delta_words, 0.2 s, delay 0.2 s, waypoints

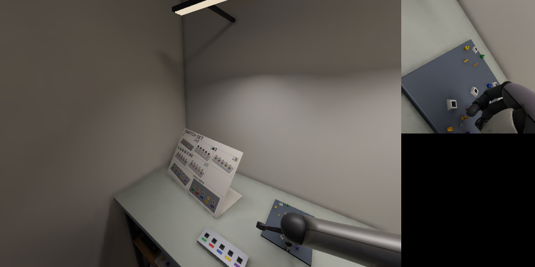R 300 531 330, 6 100 -5, 61 0 79, 15, tips 14 20 90, 14 59 92, 5 37 63, -8 34 55. Base. Camera 562, 0 36 93, 100 0 0

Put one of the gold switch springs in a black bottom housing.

R right 1 down 14 tipaway 0 close 9t500505500i501492500m500500500r500500500 B500500500
